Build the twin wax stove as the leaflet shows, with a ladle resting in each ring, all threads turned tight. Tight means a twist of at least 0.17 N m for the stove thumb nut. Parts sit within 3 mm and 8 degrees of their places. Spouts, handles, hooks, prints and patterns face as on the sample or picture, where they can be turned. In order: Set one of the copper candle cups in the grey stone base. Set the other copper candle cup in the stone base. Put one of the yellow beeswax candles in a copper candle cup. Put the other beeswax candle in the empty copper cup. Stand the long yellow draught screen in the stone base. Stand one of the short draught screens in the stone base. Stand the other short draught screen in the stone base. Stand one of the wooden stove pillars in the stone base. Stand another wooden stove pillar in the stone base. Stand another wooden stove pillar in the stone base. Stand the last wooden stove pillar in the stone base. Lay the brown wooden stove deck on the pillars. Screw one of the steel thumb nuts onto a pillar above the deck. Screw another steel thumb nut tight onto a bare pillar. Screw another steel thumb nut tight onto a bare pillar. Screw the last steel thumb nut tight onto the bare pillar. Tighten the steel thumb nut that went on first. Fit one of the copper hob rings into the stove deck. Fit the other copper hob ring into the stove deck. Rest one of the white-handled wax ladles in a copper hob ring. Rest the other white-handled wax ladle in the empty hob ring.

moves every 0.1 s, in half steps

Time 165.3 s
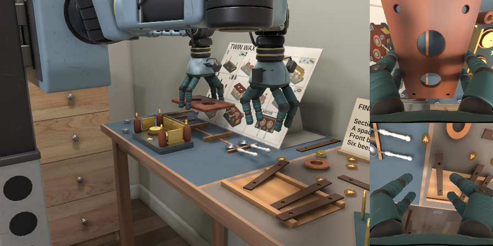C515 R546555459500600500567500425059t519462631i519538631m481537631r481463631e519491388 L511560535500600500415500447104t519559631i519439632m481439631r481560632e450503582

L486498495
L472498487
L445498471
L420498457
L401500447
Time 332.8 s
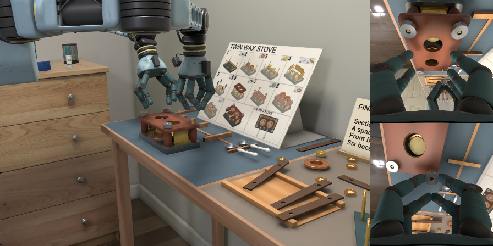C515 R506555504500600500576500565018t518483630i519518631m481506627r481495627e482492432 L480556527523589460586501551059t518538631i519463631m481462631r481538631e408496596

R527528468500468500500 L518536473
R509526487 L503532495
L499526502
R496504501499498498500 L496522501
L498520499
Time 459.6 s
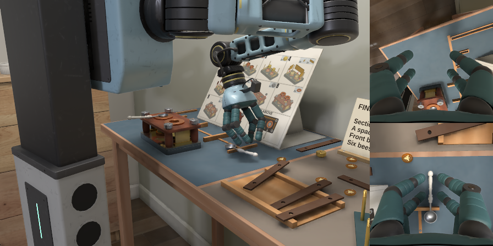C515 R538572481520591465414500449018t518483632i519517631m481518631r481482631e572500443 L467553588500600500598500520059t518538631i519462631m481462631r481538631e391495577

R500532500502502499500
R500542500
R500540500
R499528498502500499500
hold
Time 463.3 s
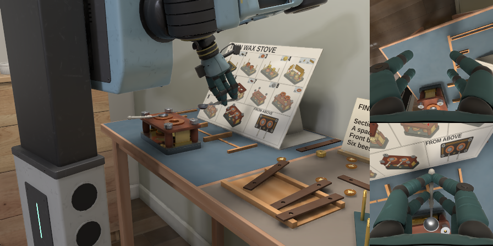C515 R529554523537592515539500408000t518495631i519507631m481510632r481490632e563484465 L467553588500600500598500520059t518538631i519462631m481462631r481538631e391495577

R466500513502416501500
R462500504502416501500
R459500492502416499500
R456500483500416500500
R455500477500416500500
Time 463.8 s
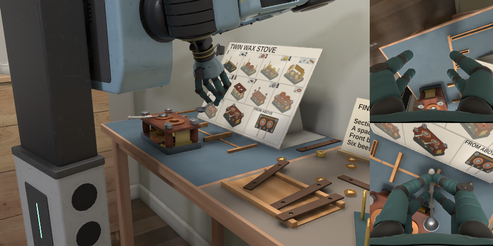C515 R520554524522592534584500446000t518495631i519507631m481510632r481490632e566484460 L467553588500600500598500520059t518538631i519462631m481462631r481538631e391495577

R454500473500416500500
R453500471501416502500
R453500469501416502500
R455500468500416500500
R453500469500416500500
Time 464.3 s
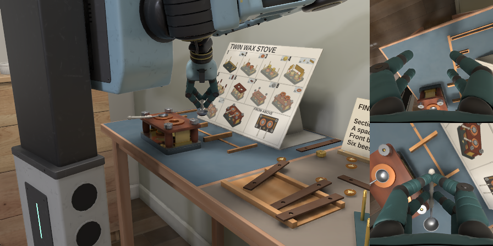C515 R510555519499592540600500504000t518495631i519507631m481510632r481490632e569484452 L467553588500600500598500520059t518538631i519462631m481462631r481538631e391495577

R453500471500416500500
R454500473498416501500e504492484
R454500473498416501500e500492494
R452500473500416500500e500494500
R452500473501416502500e498500507
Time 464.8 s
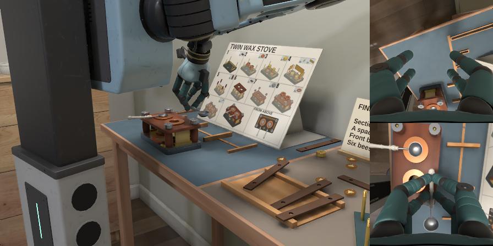C515 R501555514479592533583500555000t518495631i519507631m481510632r481490632e570482449 L467553588500600500598500520059t518538631i519462631m481462631r481538631e391495577

R452500473501416502500
R452500473498416501500
R450502474500414500500
R450500476500414500500
R450500476500416500500
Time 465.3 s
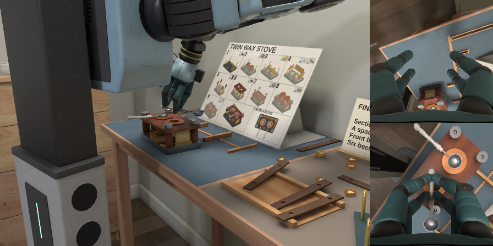C515 R489555508463592512531500595000t518495631i519507631m481510632r481490632e568484455 L467553588500600500598500520059t518538631i519462631m481462631r481538631e391495577

R450500476500416500500
R448500474500416500500
R448500474500416500500
R448500474500416500500e460514568
R453500477500426500500
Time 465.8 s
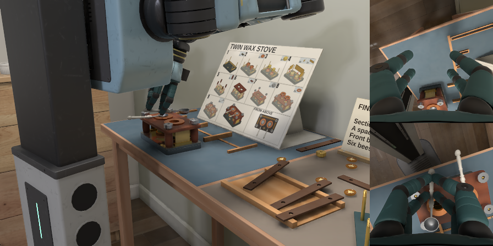C515 R478555503463592489471500596000t518495631i519507631m481510632r481490632e562488467 L467553588500600500598500520059t518538631i519462631m481462631r481538631e391495577

R462500481501440502500
R476500486501460502500
R487500491
R496500493500492500500
R499500496
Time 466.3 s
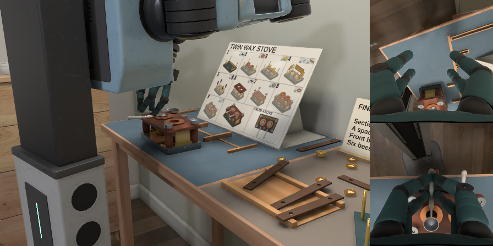C515 R474555500466592480450500587000t518495631i519507631m481510632r481490632e558490474 L467553588500600500598500520059t518538631i519462631m481462631r481538631e391495577

hold
hold
R501510498
R501522498499500498500
R502532499
R500536500
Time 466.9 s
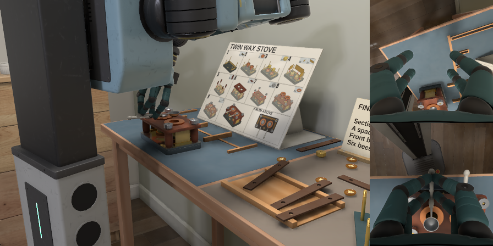C515 R474558501467592480450501587000t518495631i519507631m481510632r481490632e557491474 L467553588500600500598500520059t518538631i519462631m481462631r481538631e391495577

R499532498
R499526498
Rt500499499i500499499m500496498r500504498
Rt500493500i500505500m500502499r500498499
Rt500490500i500509500m500506499r500494499
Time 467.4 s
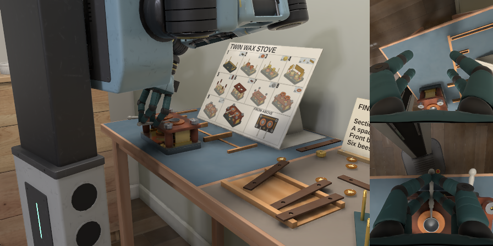C515 R474563501467592480450501587000t518494631i519508631m481511632r481489632e557493475 L467553588500600500598500520059t518538631i519462631m481462631r481538631e391495577

Rt500491500m500506499r500494499
Rm500505500
hold
Rm500501500
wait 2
R499484496
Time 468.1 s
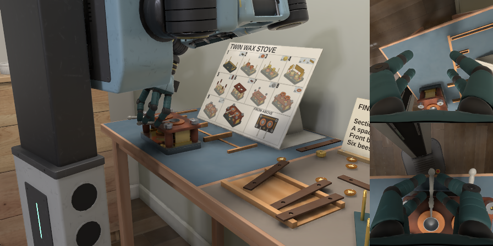C515 R474563501467592480450501587016t518484631i519516631m481517631r481483631e557493475 L467553588500600500598500520059t518538631i519462631m481462631r481538631e391495577

R504468499501504498500t500493500i500507500m500507500r500494500
R514460507501526498500t500481500i500519500m500519500r500482500
R529466517503550495500t500474500i500526500m500526500r500475500e526464464
R540476525502570493500m500521500e528464457
R547486529502580493500e524460457
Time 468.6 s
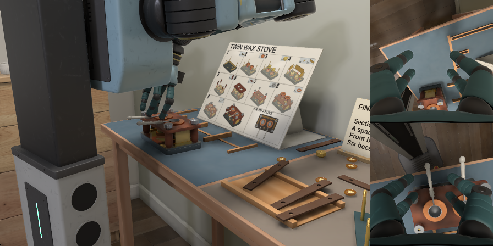C515 R477558503466593486465501594054t518464631i519534631m481534631r481466631e560488470 L467553588500600500598500520059t518538631i519462631m481462631r481538631e391495577

R547490531502582493500r500494500e520468460
R547492531500584492500e519466462
R547492529500584492500
R546492525498584492500
R544492519498584492500
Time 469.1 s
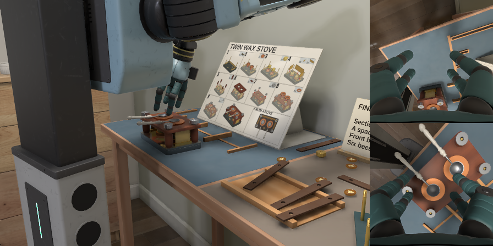C515 R488555511470595509530501595069t518457631i519543631m481543631r481458631e564481463 L467553588500600500598500520059t518538631i519462631m481462631r481538631e391495577

R543492514498584492500
R543492507496586493500
R542492503496586493500
R541492498495586495500
R540492494495584495500e497474490
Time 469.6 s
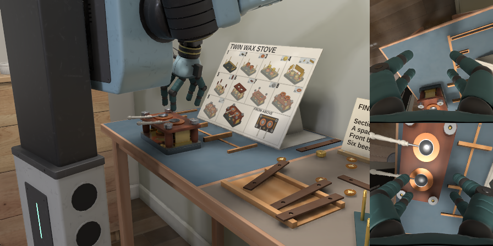C515 R498554513484597520580500561069t518457631i519543631m481543631r481457631e564476459 L467553588500600500598500520059t518538631i519462631m481462631r481538631e391495577

R538492488493584496500e497474490
R539494484493584496500e496478493
R538494478493586498500e499480488
R537492476493586498500
R537492474492584500500
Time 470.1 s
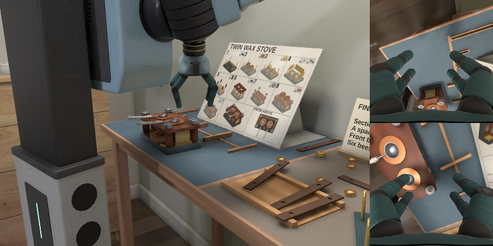C515 R506553510499598520600500504069t518457631i519543631m481543631r481457631e564471457 L467553588500600500598500520059t518538631i519462631m481462631r481538631e391495577

R539492475492584500500
R539494475492584502500
R539494475492584502500
R539492475493584504500e505492478
R539492475493586504500
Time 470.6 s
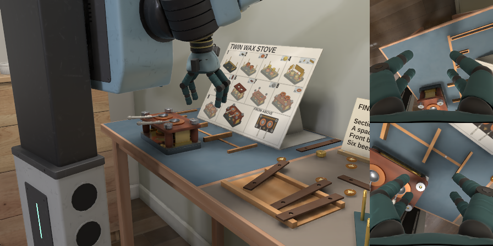C515 R513552506507599514587501451069t518457631i519543631m481543631r481457631e565470452 L467553588500600500598500520059t518538631i519462631m481462631r481538631e391495577

R541492475495586503500
R541494475495584505500
R541494475495584505500
R541492475496584507500
R540492473498584507500e507498457
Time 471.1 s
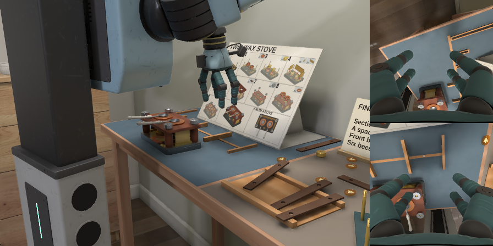C515 R523550501508600504537501407069t518457631i519543631m481543631r481457631e567470445 L467553588500600500598500520059t518538631i519462631m481462631r481538631e391495577

R540492473498584507500
R540494473500584506500
R539494475500584506500
R541494475500584508500
R539492475502580508500
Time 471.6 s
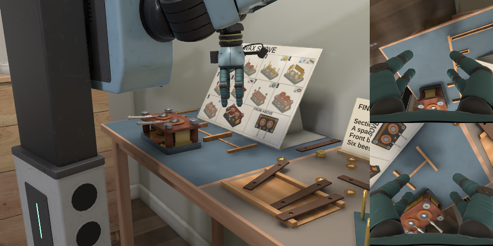C515 R531549496503600500477501403069t518457631i519543631m481543631r481457631e569471434 L467553588500600500598500520059t518538631i519462631m481462631r481538631e391495577

R533494477502568506500
R524496481501552504500e499502465
R513496488501530502500
R507498494500514500500
R501498498
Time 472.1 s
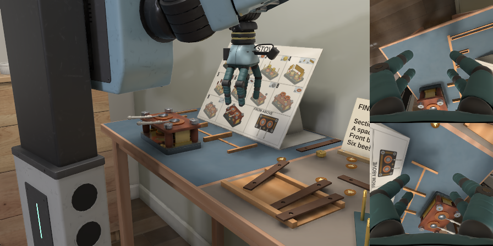C515 R536548492500600500445500417069t518457631i519543631m481543631r481457631e569472426 L467553588500600500598500520059t518538631i519462631m481462631r481538631e391495577

hold
hold
hold
hold
hold
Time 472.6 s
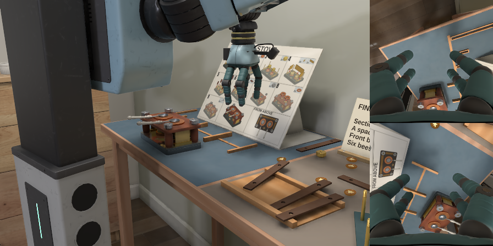C515 R536548493500600500444500417069t518457631i519543631m481543631r481457631e569472427 L467553588500600500598500520059t518538631i519462631m481462631r481538631e391495577

hold
hold
hold
hold
hold
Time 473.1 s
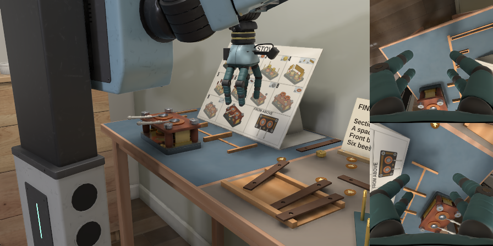C515 R536548493500600500444500417069t518457631i519543631m481543631r481457631e569472427 L467553588500600500598500520059t518538631i519462631m481462631r481538631e391495577

done
